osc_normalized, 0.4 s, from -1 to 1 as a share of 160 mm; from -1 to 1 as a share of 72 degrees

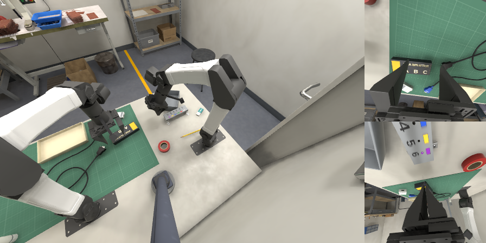R 309 -134 85, 2 55 -83, -100 2 -1, 3. L 268 102 111, -5 3 -100, -7 100 3, 75. Camera -100 -36 632, 46 -28 -84, -52 -86 0

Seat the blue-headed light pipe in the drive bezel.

[-0.036, -0.012, -0.208, 0.033, 0.000, 0.017, 0.95, 0.000, 0.000, 0.000, 0.000, 0.000, 0.000, -1.00]
